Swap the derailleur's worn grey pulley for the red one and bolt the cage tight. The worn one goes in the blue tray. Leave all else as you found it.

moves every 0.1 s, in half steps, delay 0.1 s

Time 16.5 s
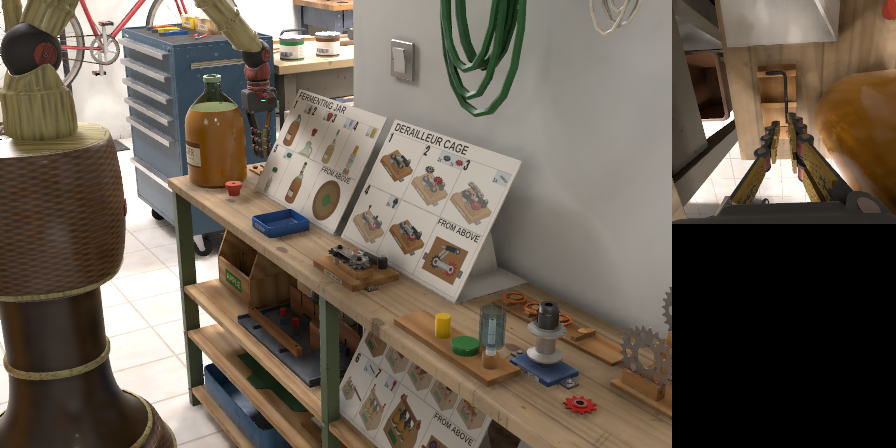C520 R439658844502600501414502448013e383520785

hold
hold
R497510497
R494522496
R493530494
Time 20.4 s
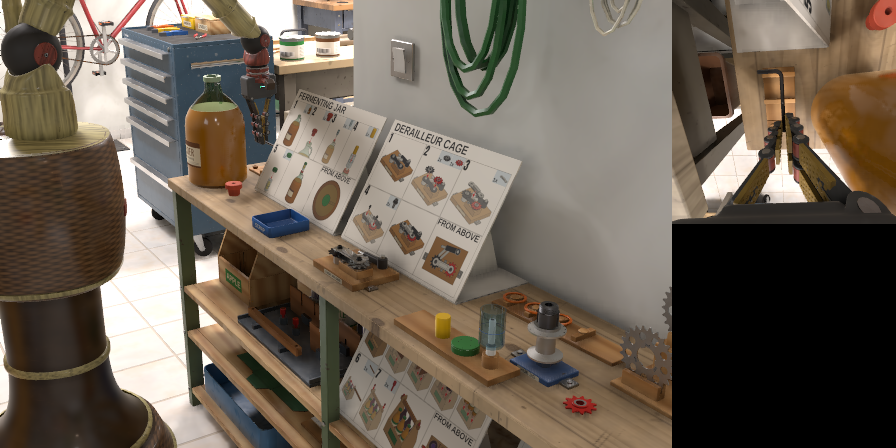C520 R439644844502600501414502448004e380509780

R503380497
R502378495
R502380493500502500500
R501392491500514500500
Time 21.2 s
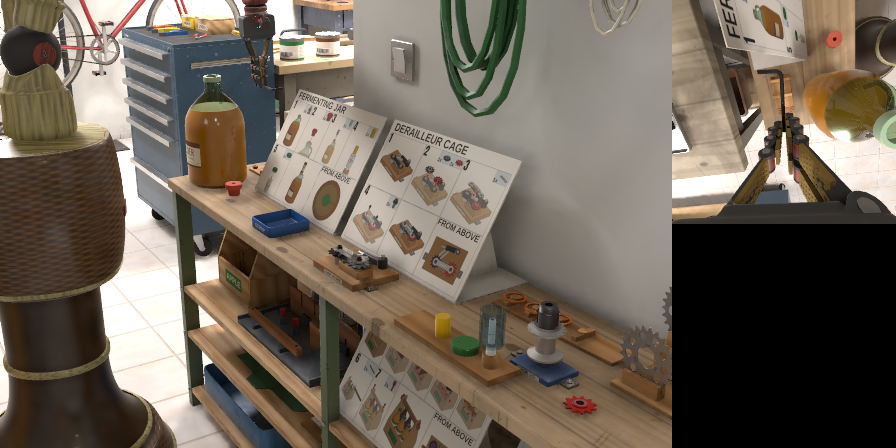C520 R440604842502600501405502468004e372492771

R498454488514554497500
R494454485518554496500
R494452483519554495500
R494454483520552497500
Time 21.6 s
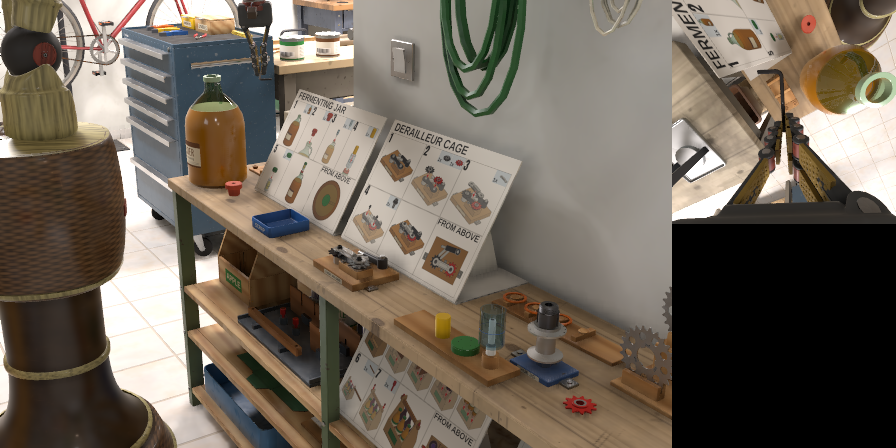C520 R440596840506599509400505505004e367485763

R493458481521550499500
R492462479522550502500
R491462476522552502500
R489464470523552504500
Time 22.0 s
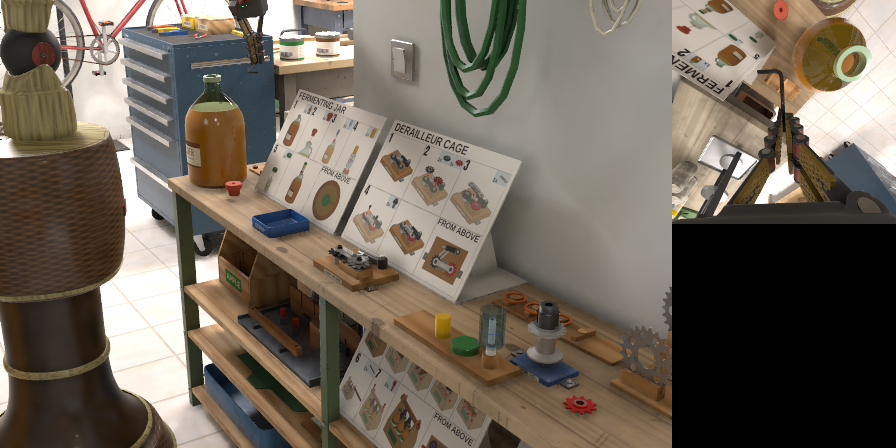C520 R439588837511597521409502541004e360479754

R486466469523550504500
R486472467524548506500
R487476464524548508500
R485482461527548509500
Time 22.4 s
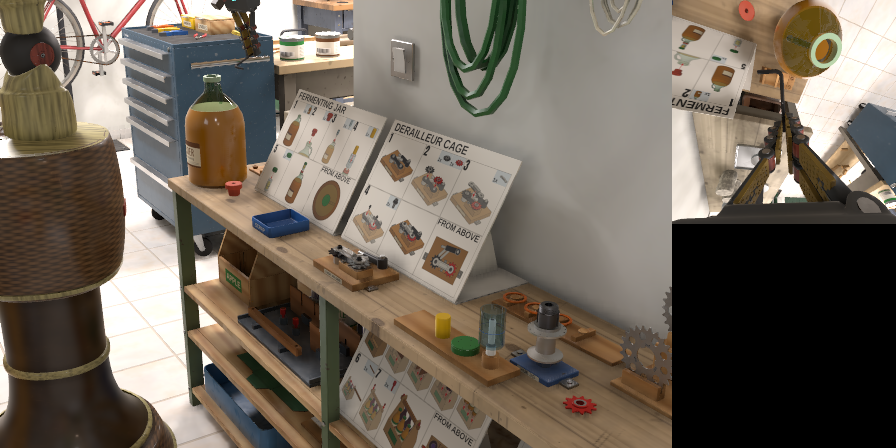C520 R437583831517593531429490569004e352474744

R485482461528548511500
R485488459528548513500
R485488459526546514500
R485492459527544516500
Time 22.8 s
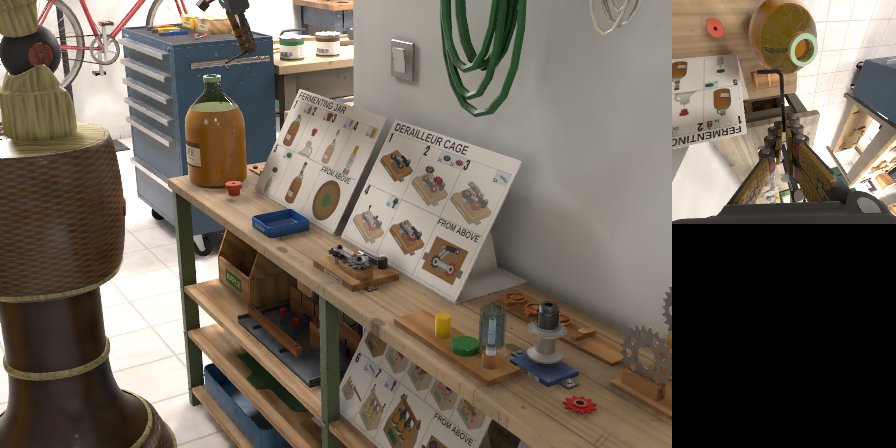C520 R434580824522588542457470585004e344472735

R485492459530544517500
R487494458530544519500
R486496456530542519500
R487498458530542519500
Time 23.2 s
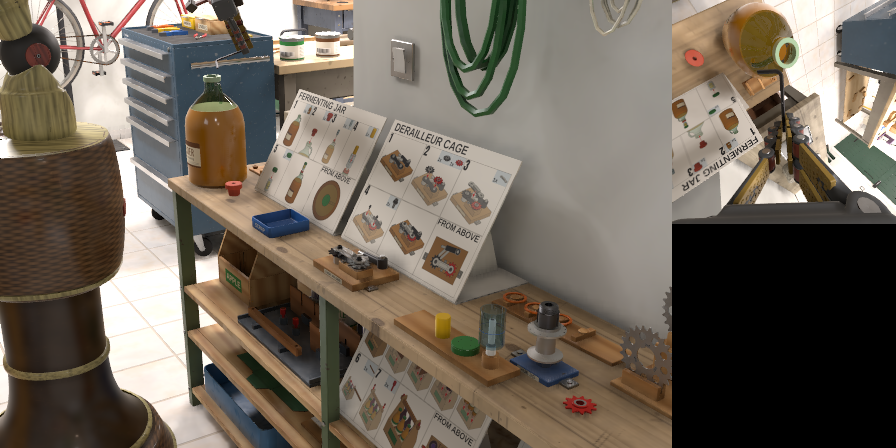C520 R432579816527581552489449585004e336472728

R487498458531540520500
R485498459532538522500
R488498462531534520500
R491500469523528517500
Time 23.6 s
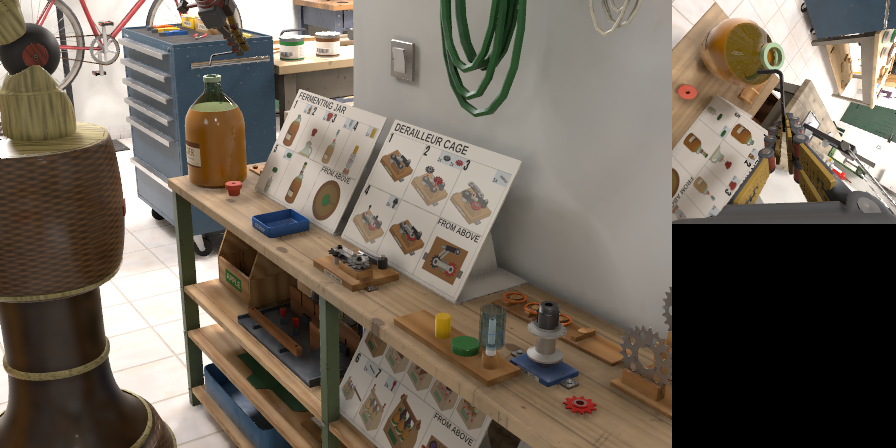C520 R430579808531573561519433571004e328475722

R494498479515520512500
R496498489508510505500
hold
hold
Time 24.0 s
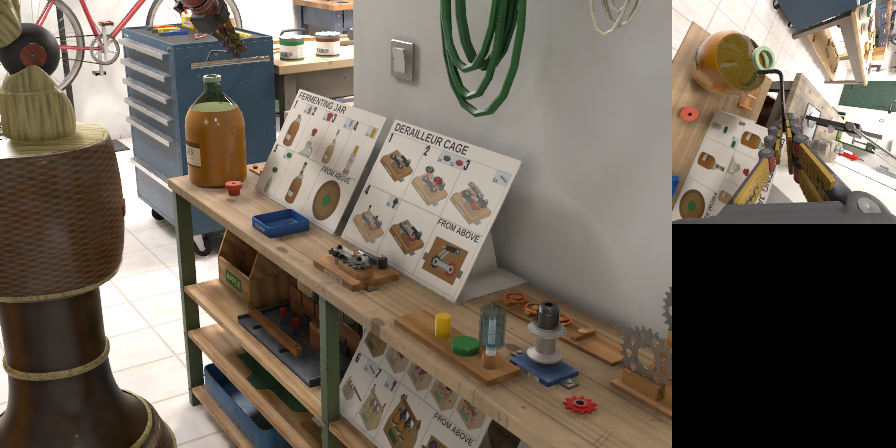C520 R429580804534569564532428561004e326476721

hold
hold
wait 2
R497498497
hold
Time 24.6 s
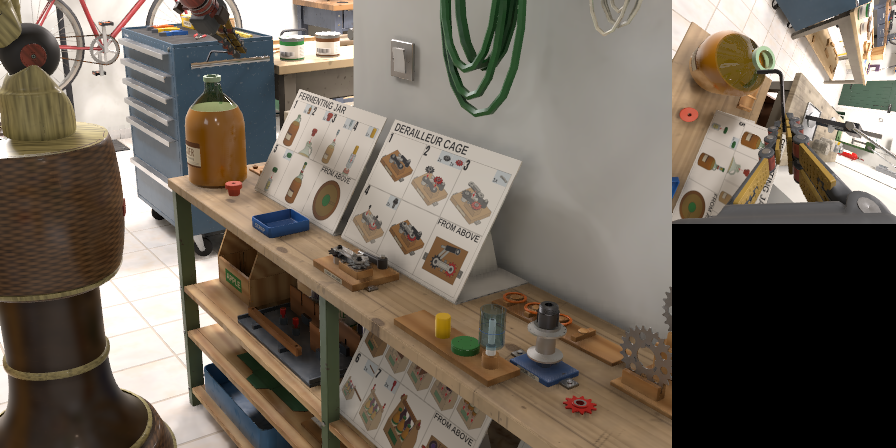C520 R429580804534569564532428561004e326476721

hold
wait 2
B501497500
B503491500
B505484500
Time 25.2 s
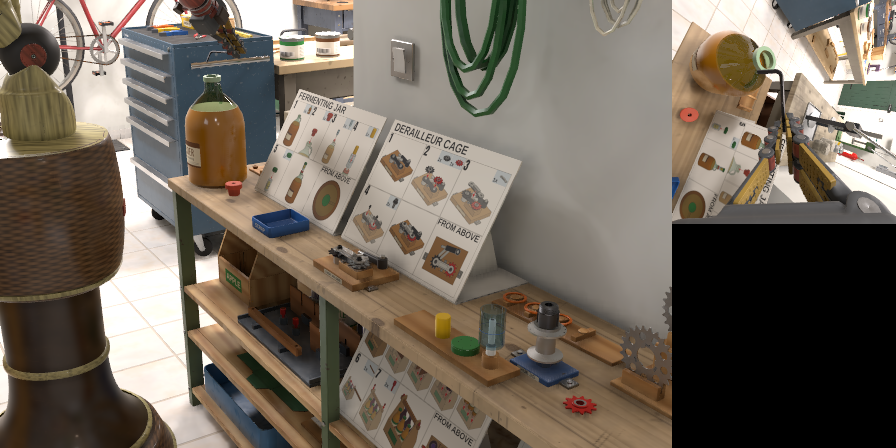C520 R429580804534569564532428561004e327476719

B506477500
B508470500
B510464500
B513458500
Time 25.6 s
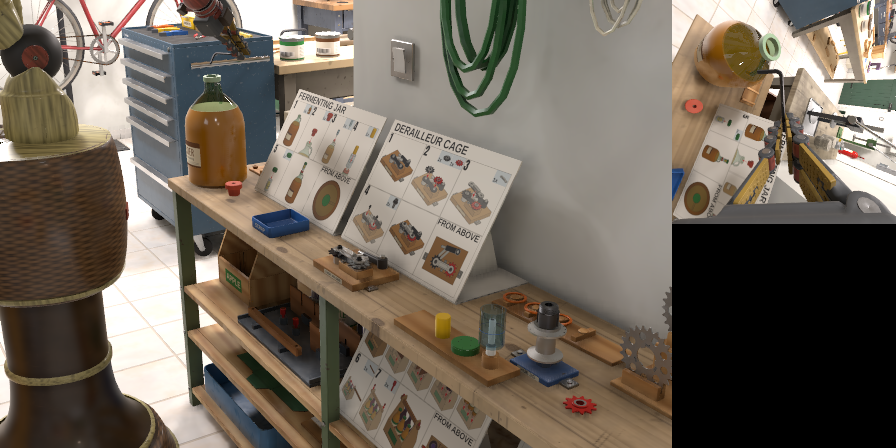C520 R434580794534569564532428561004e332477709

R497496499501500502500 B514452499
B516446499
B517442499
B518437500
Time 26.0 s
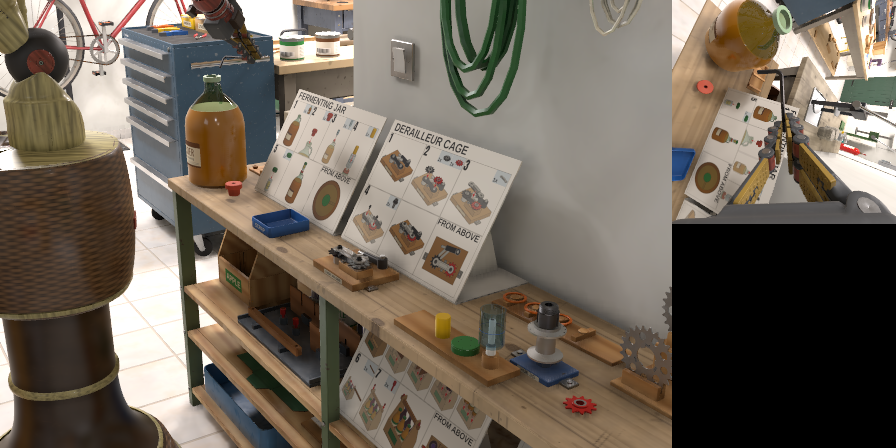C520 R443580776533569564533428561004e342476690

B519433500
B521430500
B521428499
B521426499
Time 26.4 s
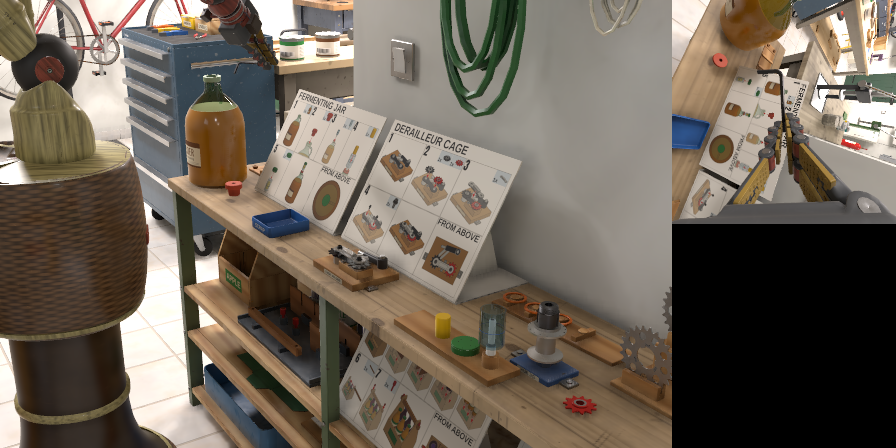C520 R456580751534569564532428561004e355476665

B522424499
R497496497 B523423500
B522423500
B522424499
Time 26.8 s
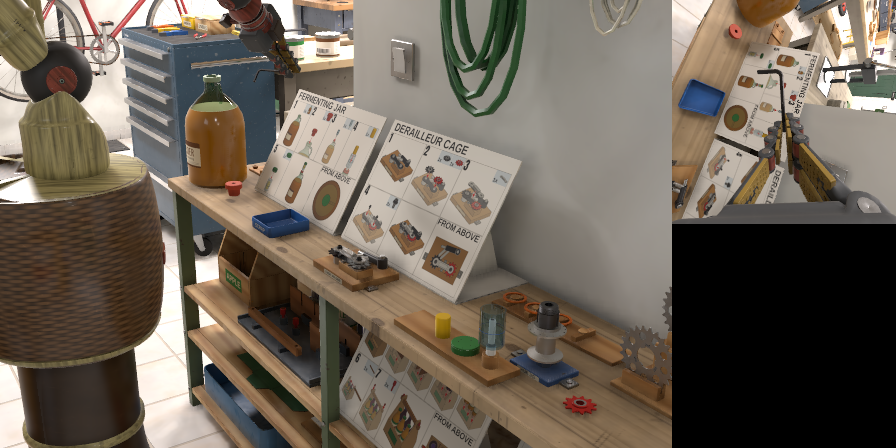C520 R471580723534569564533428561004e370476637

B521426499
B521428499
B520430500
B520433500
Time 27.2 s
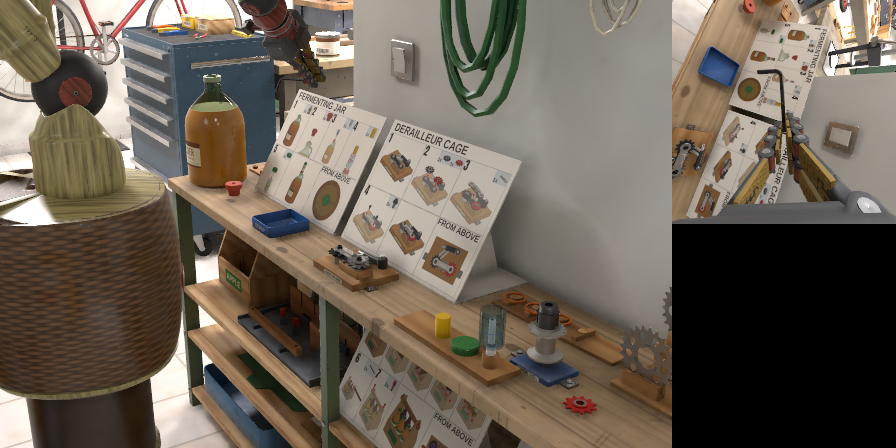C520 R485580696534569564533428561004e384476610

B518437500
B517442499
B516447499
B514452500
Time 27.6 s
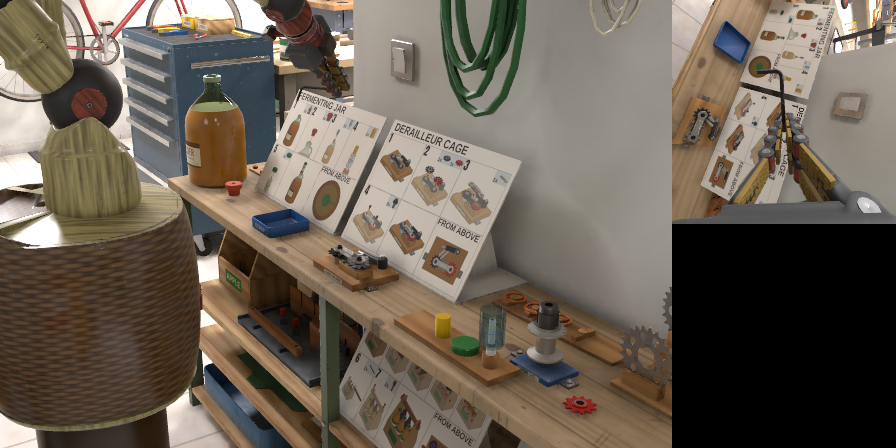C520 R497580672534569564533428561004e395476588

B512457500
B510463500
B509470500
B507477500
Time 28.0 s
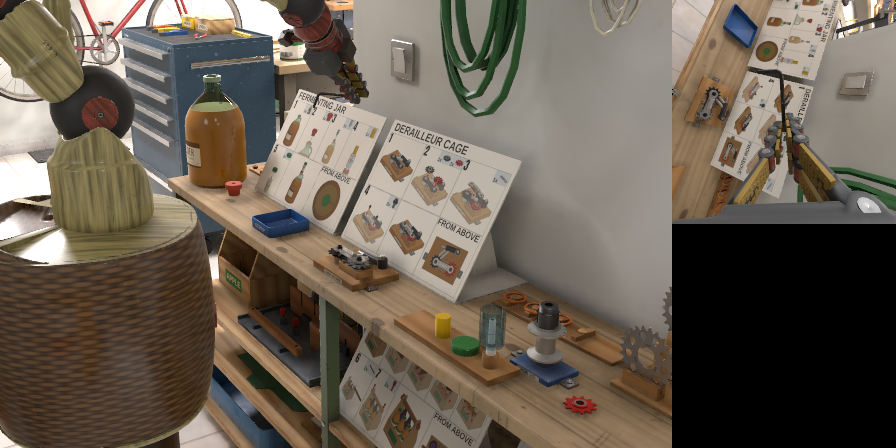C520 R505580657534569564533428561004e402476574

B505484500
B503491500
hold
hold
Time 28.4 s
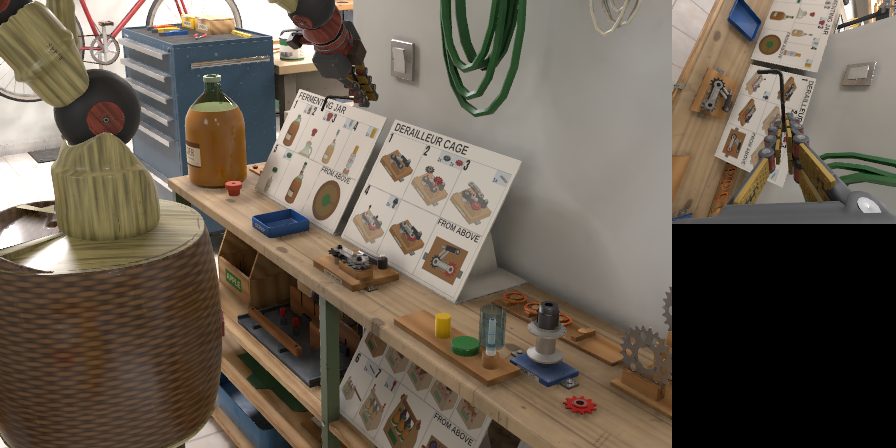C520 R508580652534569564533428561004e405476569

hold
hold
hold
hold
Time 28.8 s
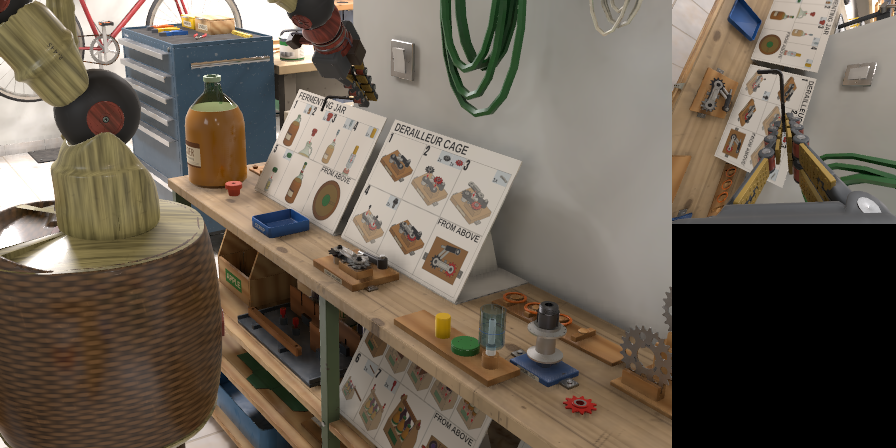C520 R508580652534569564533428561004e405476570

hold
hold
hold
R499502496
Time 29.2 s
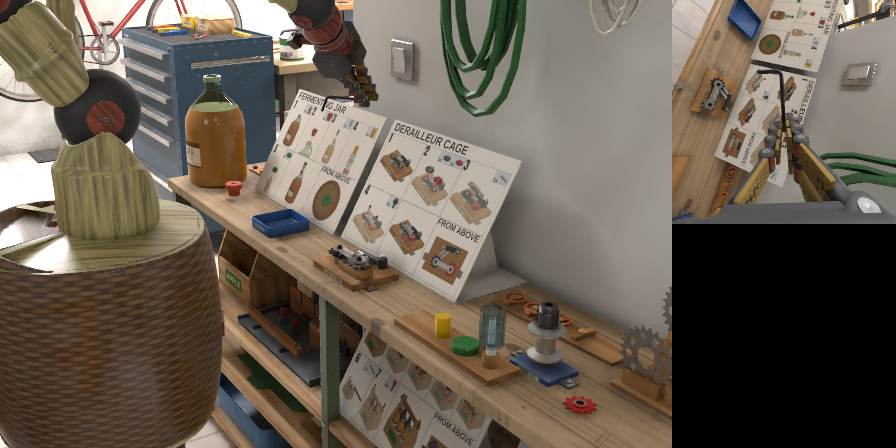C520 R508580652534569564533428561004e405476570

R499512496e503514501
R499524496e503528501
R497534499e503540501
R497542499e505544502
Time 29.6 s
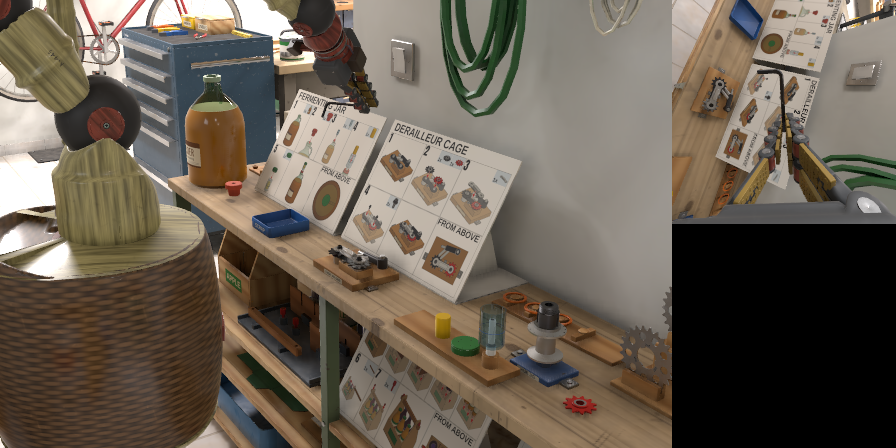C520 R508585652534569564533428561004e405481570

R497550499e508548504
R499550496e505550502
R499544496e503550501
R499544496e503548501
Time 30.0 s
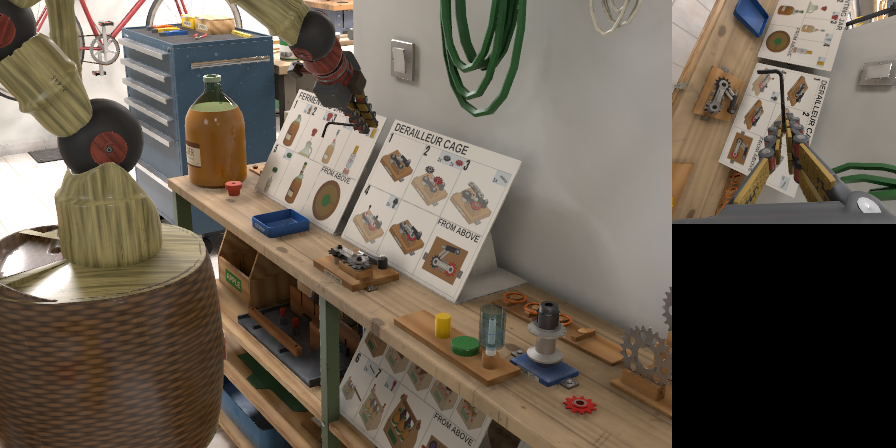C520 R508596652534569564533428561004e405491570

R497544497e503548501
R497546497e503548501
R499542498e503548501
R499544498e505546502
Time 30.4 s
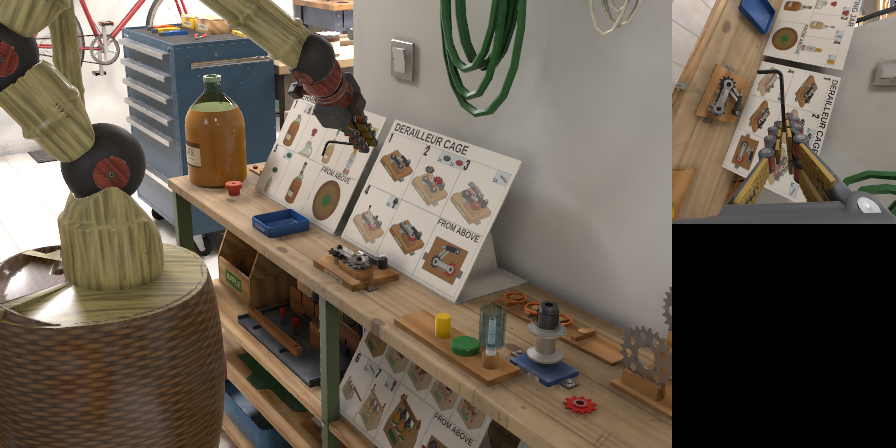C520 R508605652534569564533428561004e405500570

R499540498e503544501
R497540497e503544501
R497538497e503544501
R499540496e503544501
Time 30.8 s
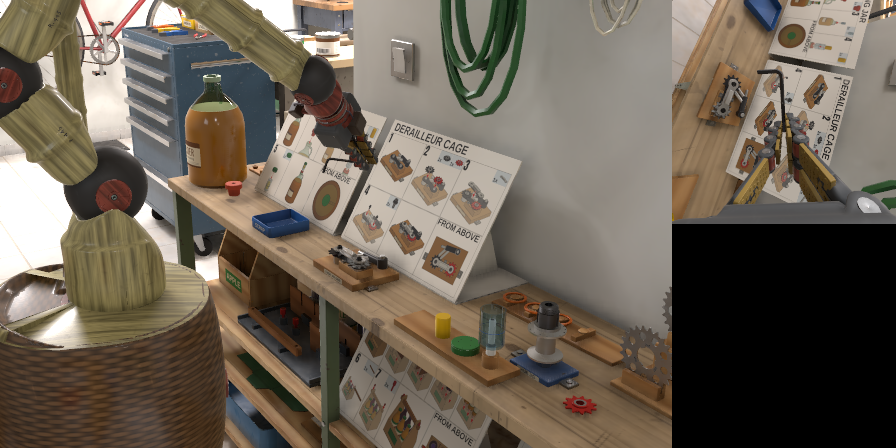C520 R508614652534569564533428561004e405509570

R499540498e503544501
R499540498e503544501
R497540499e503544501
R499538496e503542501
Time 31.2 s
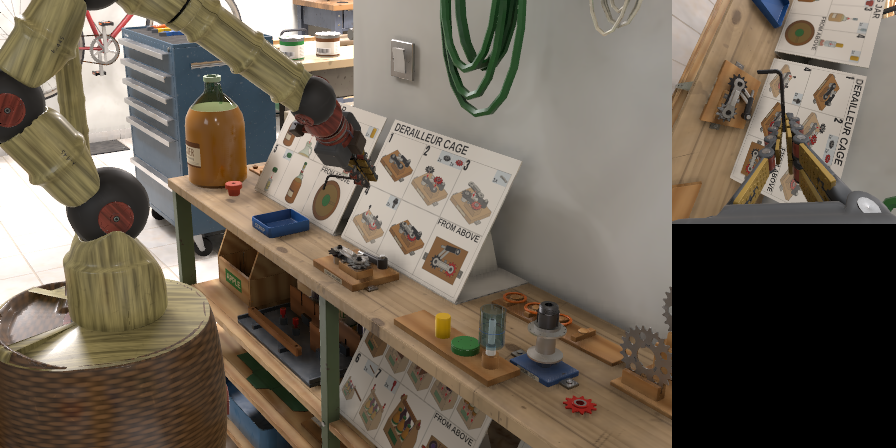C520 R508623652534569564533428561004e405518570

R499534496e503540501
R499524498e497536499
R497514499e497524499
hold
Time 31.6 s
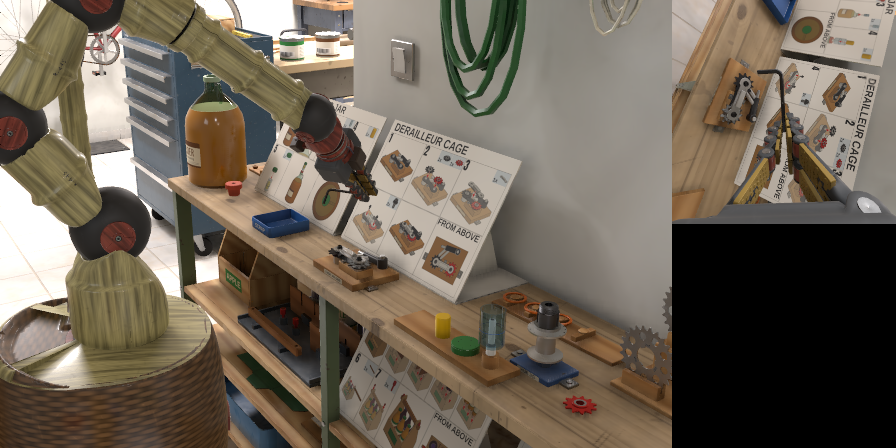C520 R508629652534569564533428561004e405525569

hold
hold
hold
hold
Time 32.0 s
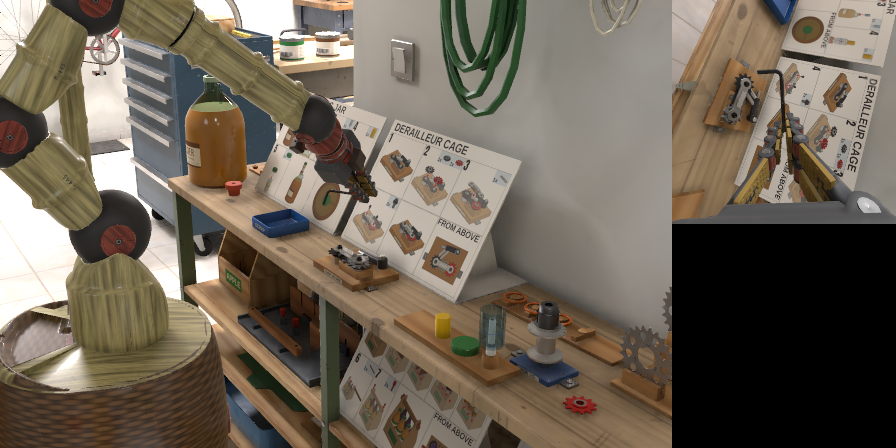C520 R508629652534569564533428561004e405525570

R504502492506500498500
R508510486514500493500
R515520477525500486500
R523526470532502482500
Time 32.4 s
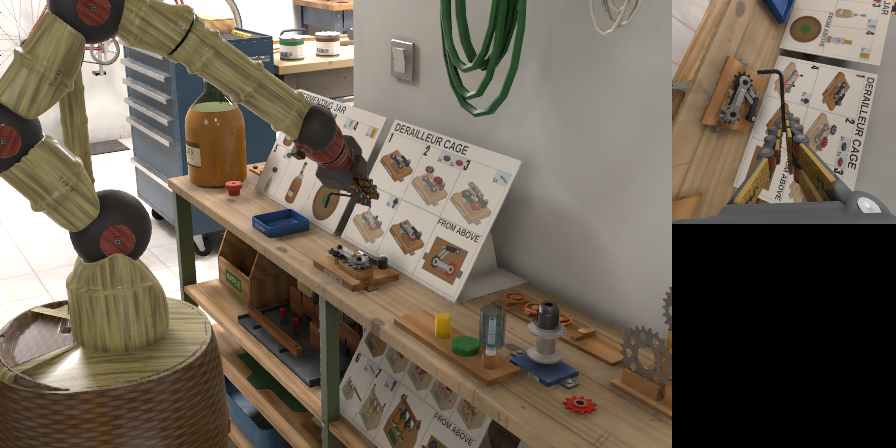C520 R510631650536562569530422555004e403531569

R528530466537502480500
R532532465541502478500
R532534465542502476500
R532534465540502476500
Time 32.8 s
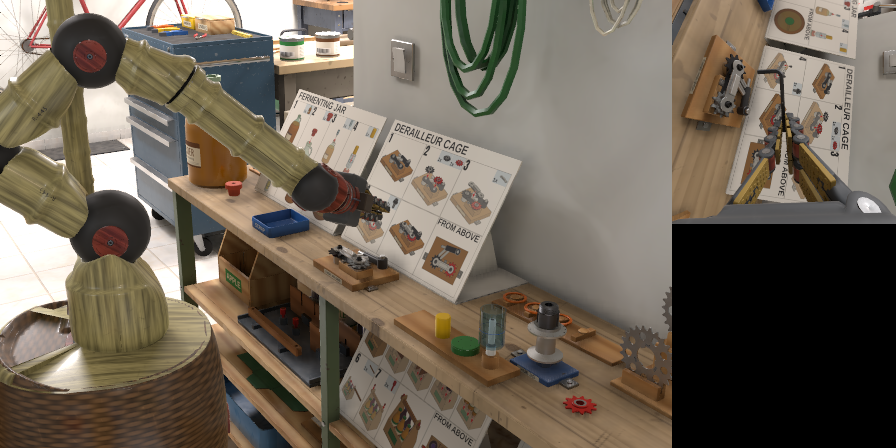C520 R516638644543536582518407532004e406547570

R528534466538502477500
R525534469537502480500
R518532474532502484500
R512530481523502487500
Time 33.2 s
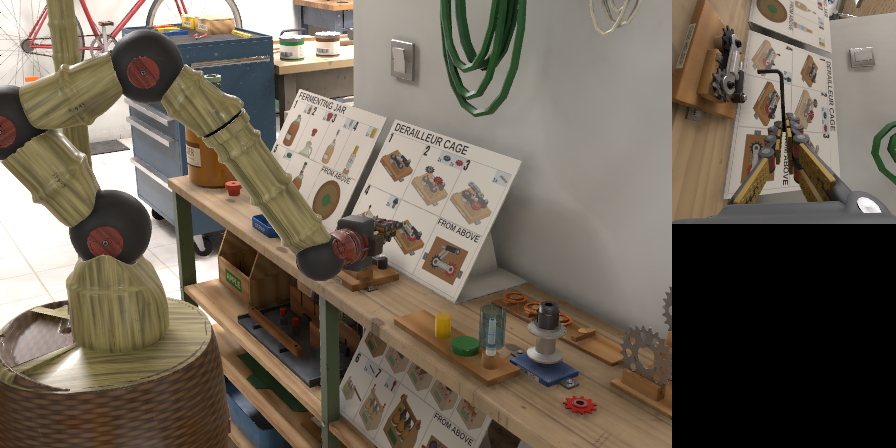C520 R521645638548510587505400508004e429553572

R508530486514502493500
R505530490
R502524493502500499500
hold
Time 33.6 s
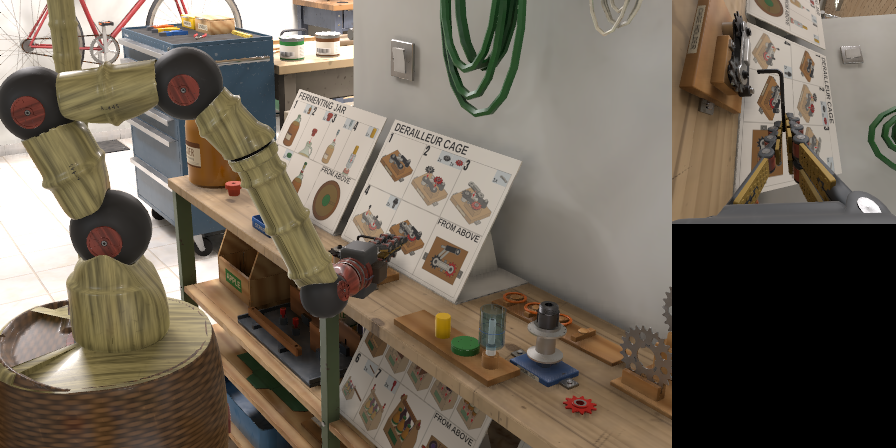C520 R523651636549503587502400502004e439558572

Re529494502
hold
hold
hold
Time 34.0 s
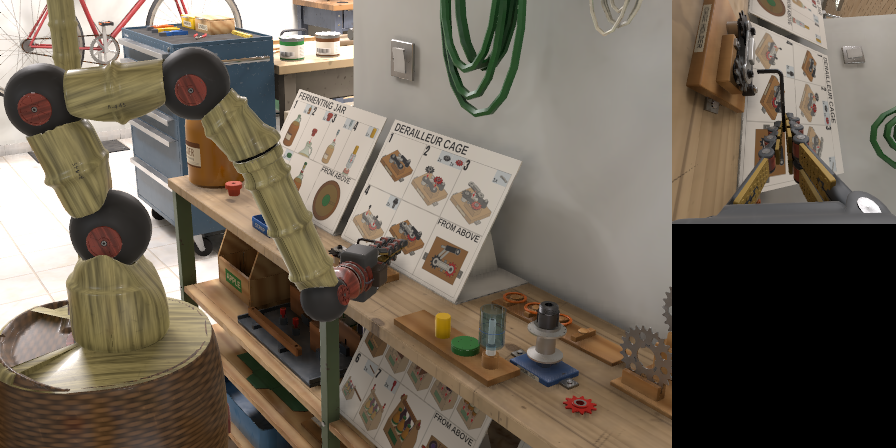C520 R523652636548503587502400502004e440557572

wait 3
R499498498
R501502497
R501504497
R501504497
Re542490504
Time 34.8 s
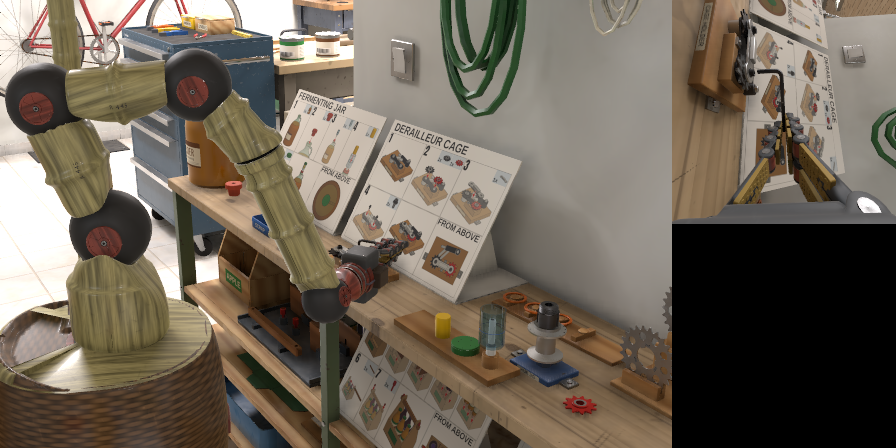C520 R523653636548503587502400502004e441558572

R499500496
hold
R499500498
hold
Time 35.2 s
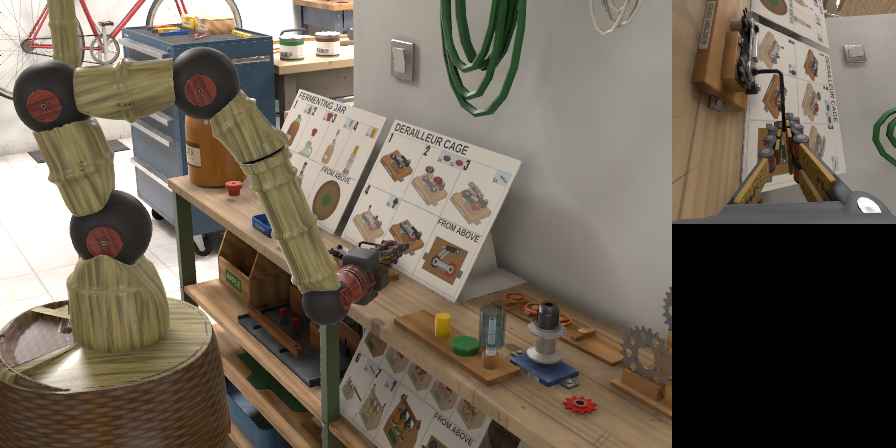C520 R523654636548503587502400502004e444557572

R497500499
hold
Re563480504
R499500498
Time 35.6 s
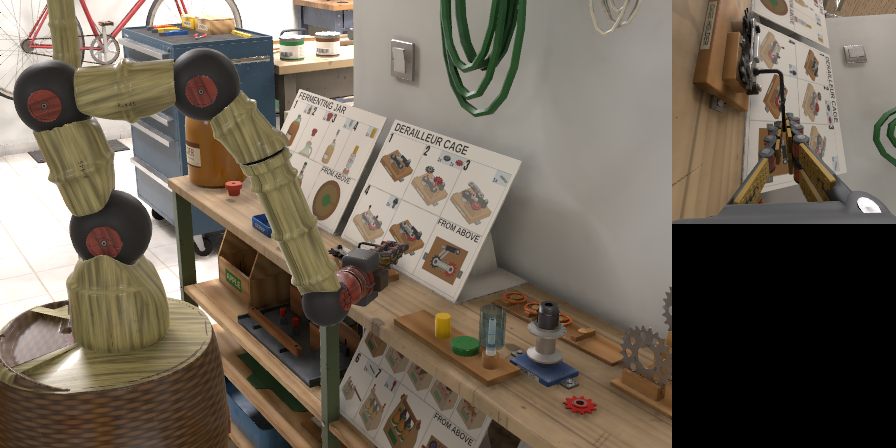C520 R523654636548503587502400502004e445557572

hold
R499496498
hold
hold
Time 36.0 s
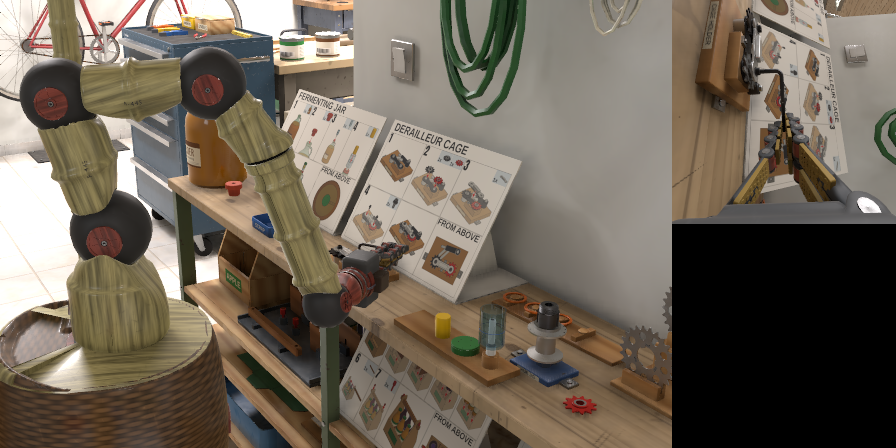C520 R523654636548503587502400503004e446557572

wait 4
R497498499
hold
hold
R499498498
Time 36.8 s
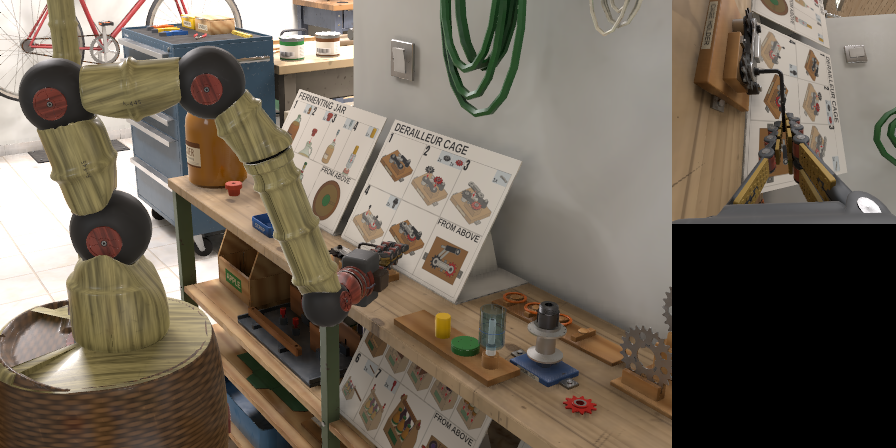C520 R523654636548503587502400503004e446557572

hold
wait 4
R499502496504500505500
R500506496505500509518
R501506497505500509500
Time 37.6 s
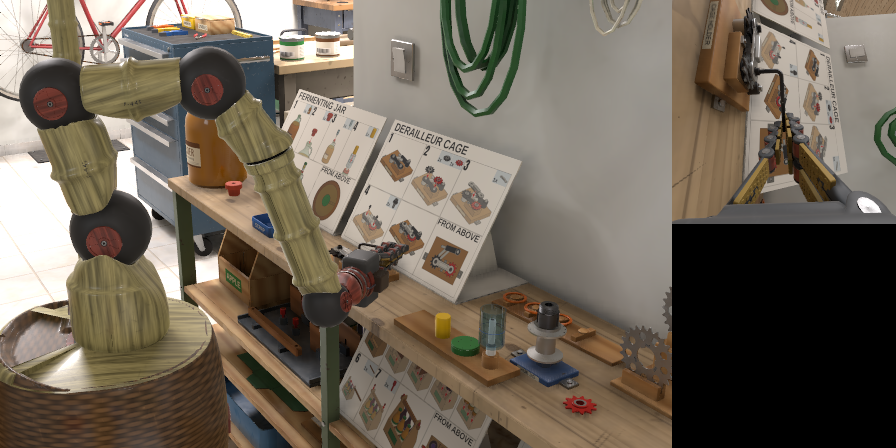C520 R523655636548503587504400501004e447558572

R499500498
hold
hold
Re536484504
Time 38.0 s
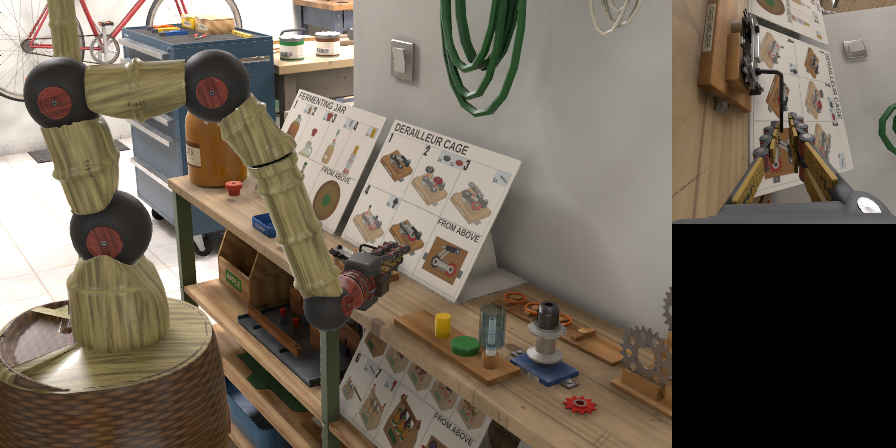C520 R523656636548503588507400500023e448558572

R499496498498500501500
R499498498493500505500
R496496501486498509500
R495494504476498515500
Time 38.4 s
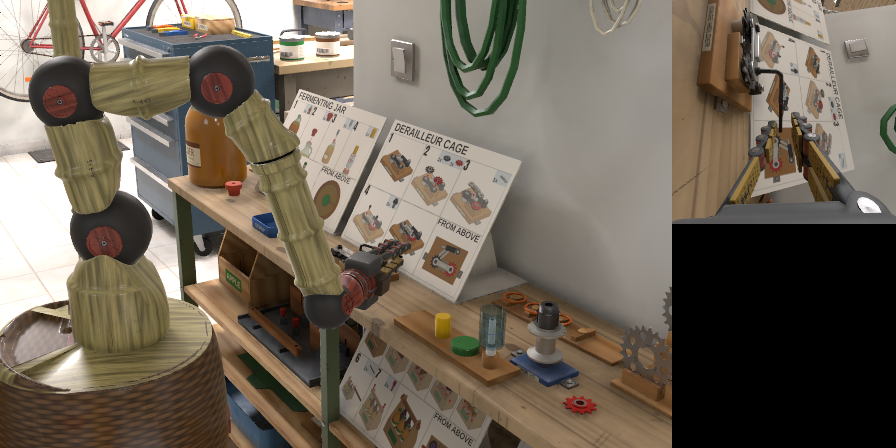C520 R523656636548506587509400503024e448554572

R495494504465496521500
R495496504460496525500
R493496505457494529500
R493496505456494531500
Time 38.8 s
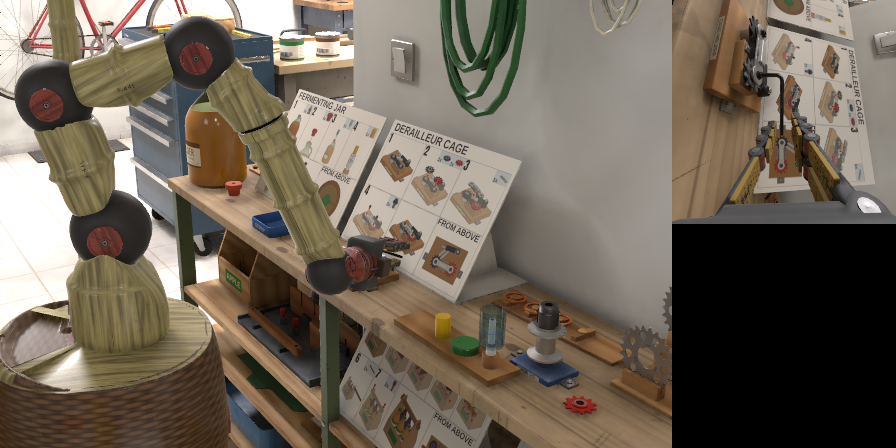C520 R522656637543533584523406525024e439541573

R494496502455496529500
R493496503457496529500
R493496505457494529500
R495494504455494529500
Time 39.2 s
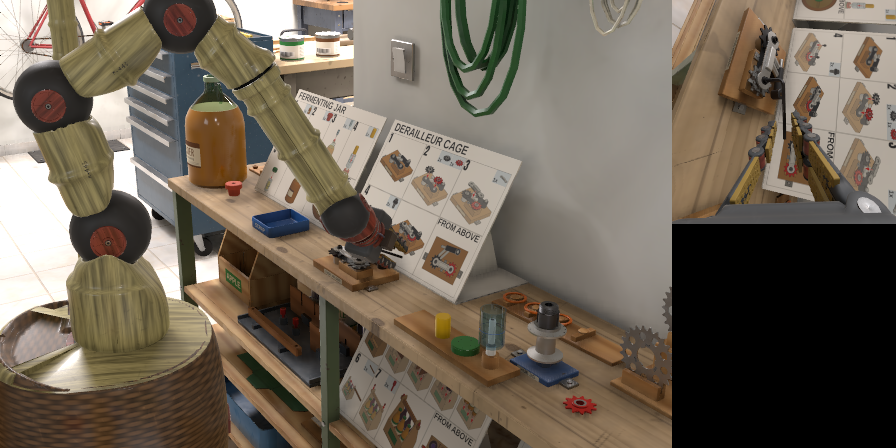C520 R521656638530564571539424552024e437528576

R493496505455494527500
R491496505454494526500
R491498505456492525500
R494498507454492526500
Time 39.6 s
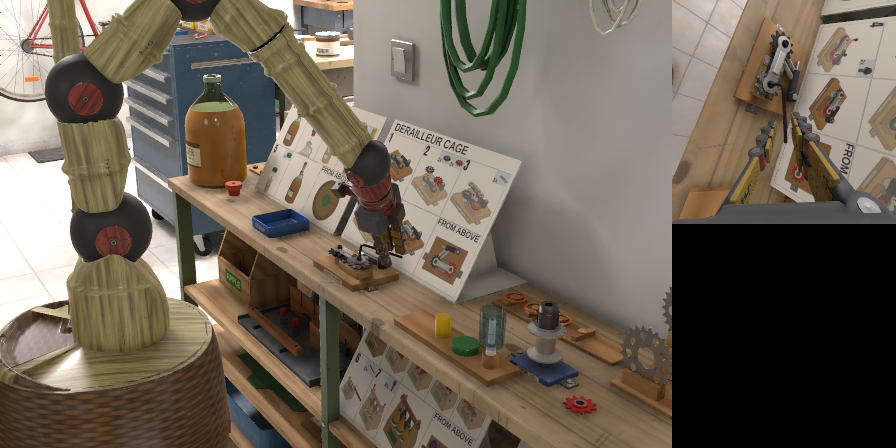C520 R520655640514586548548451573024e442519583

R491498505454492526500
R491496503456494525500
R492496501457494522500
R494496500466496519500
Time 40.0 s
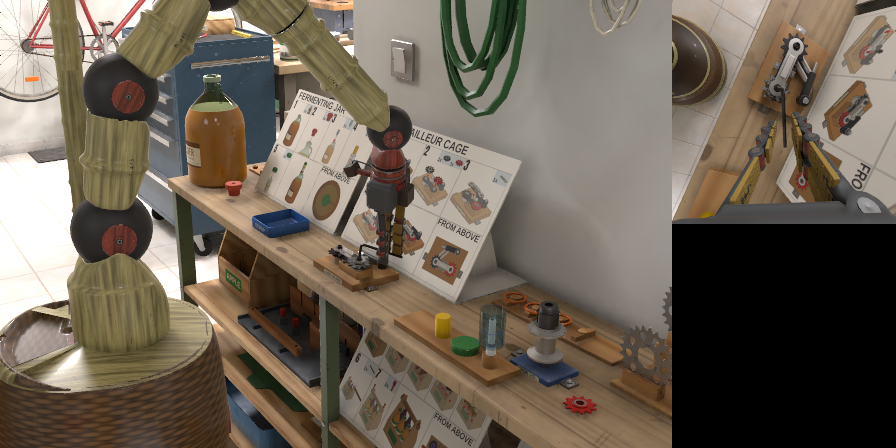C520 R519655641497598521550483585024e450520592

R496496500475496514500
R494498496
hold
hold
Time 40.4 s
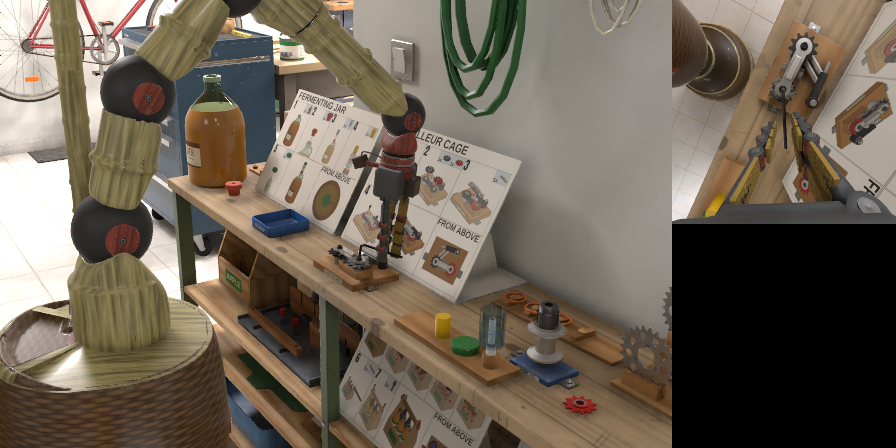C520 R518655642489599506549500587024e453522596

hold
R497496499498500501500
hold
hold
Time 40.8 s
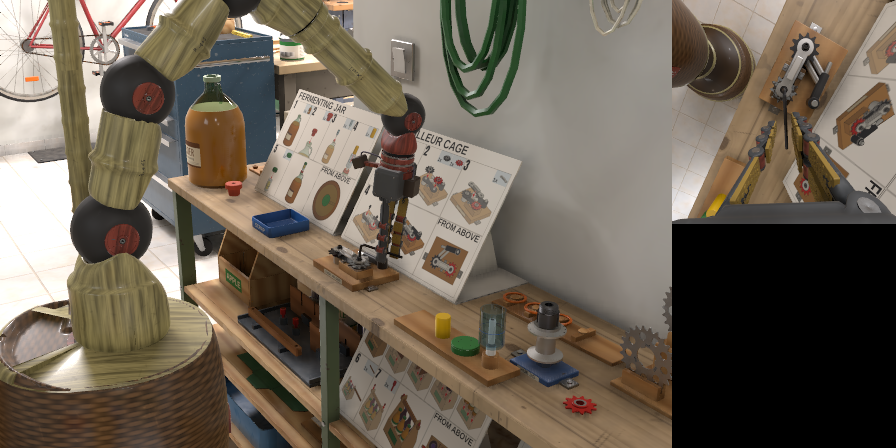C520 R518655642489599506548500587024e453522597

R499498498
hold
R497498499
R493496505503502501500
R491496505503502501476
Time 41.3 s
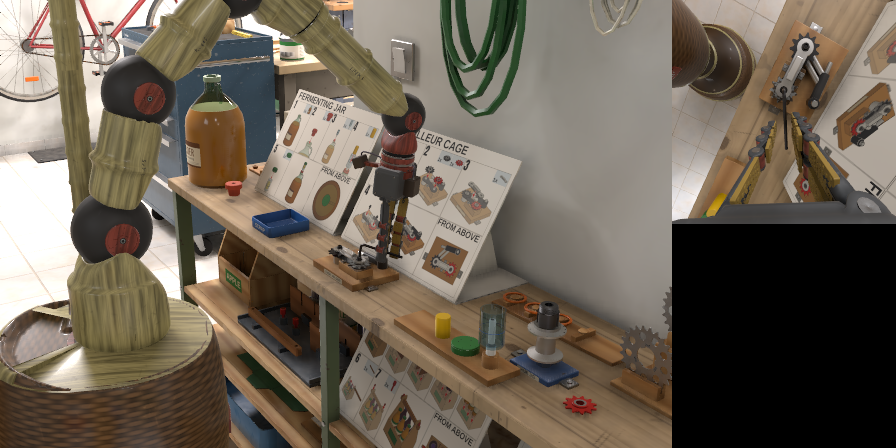C520 R518655642489599506549500587024e453522597

hold
hold
hold
hold
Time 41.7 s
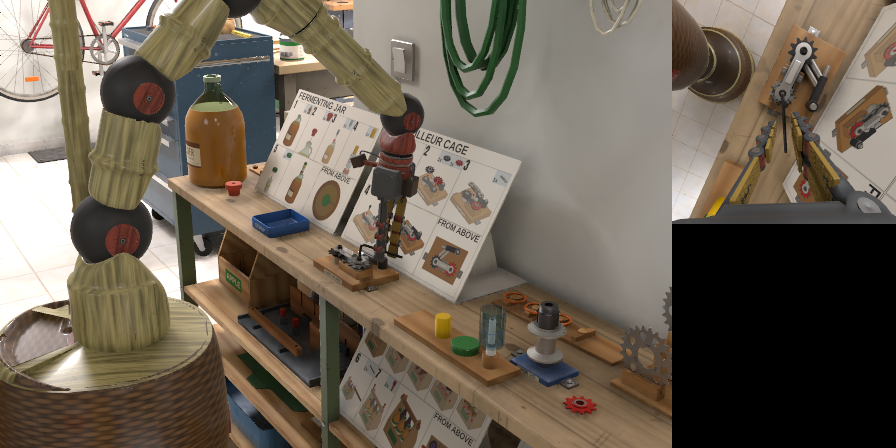C520 R517655643488599507549500587022e453522597

hold
hold
hold
hold
